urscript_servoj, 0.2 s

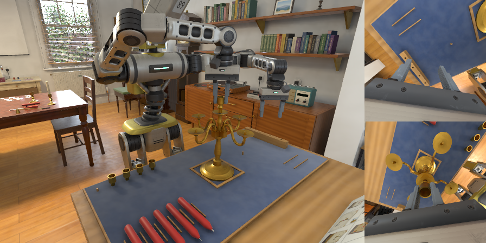R joints 120 -1 -106 77 -57 83 119, 419 66 1127, 0 0 -100, -74 -67 0, 26. L joints 100 71 -101 100 -87 88 -13, 425 377 1014, 0 0 -100, -66 -75 0, 69. Torso joints 464. Base. Camera 941 -453 1316, -78 52 -35, 56 83 -1
servoj([2.0919, -0.0100, -1.8465, 1.3443, -1.0000, 1.4494, 2.0827]) # right
rq_move(195) # right
servoj([1.7367, 1.2478, -1.7570, 1.7541, -1.5223, 1.5290, -0.2248]) # left
rq_move(96) # left
set_torso([0.464])
set_base([0.000, 0.000, 0.0000])

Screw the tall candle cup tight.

servoj([2.1451, -0.0281, -1.9190, 1.3422, -0.9223, 1.4032, 2.5187]) # right
rq_move(255) # right
set_base([0.000, 0.000, -0.0002])
